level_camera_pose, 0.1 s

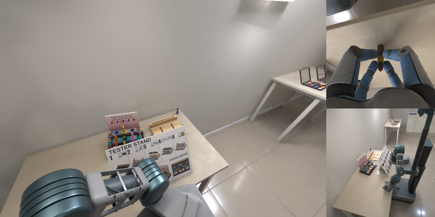R -403 708 64, -7 92 38, -83 -27 50, 22, tips 0 -21 157, 20 0 158, 0 20 158, -20 0 158. Base. Camera 759, 0 63 78, 100 0 0
R399677266493592538417473550022t500500500i500500500m500500500r500500500 B500500500

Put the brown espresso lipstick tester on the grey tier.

R399677266493592538417473550021t500502500i498500500m500497500r502500500
